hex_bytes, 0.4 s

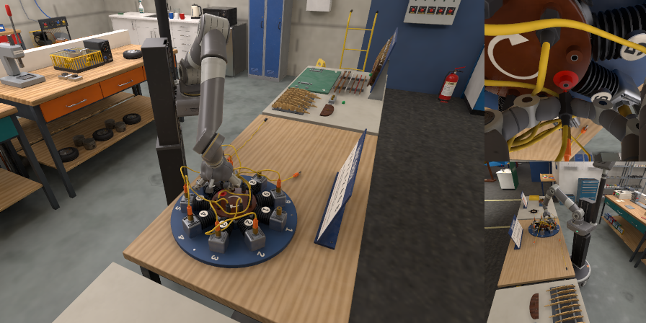R -80 697 874, 9 91 40, -96 -3 28, 8, tips 0 -17 157, 30 103 174, 0 14 160, -30 95 176. Base. Camera 1644, 0 56 83, 100 0 0

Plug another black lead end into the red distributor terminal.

8278098408227E0843FFF800800800800800800800800800800800800800800800
